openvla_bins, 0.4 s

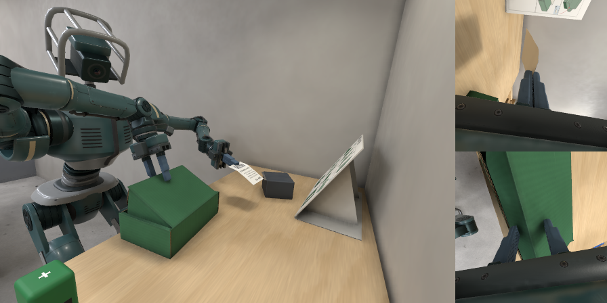R -198 79 615, 30 95 5, 86 -25 -44, 41. L 28 47 777, 61 37 -70, 16 -92 -35, 0. Base. Camera 360, 6 -97 -22

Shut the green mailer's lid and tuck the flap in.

126 132 129 124 130 120 97 128 128 128 128 128 128 1 128 128 128
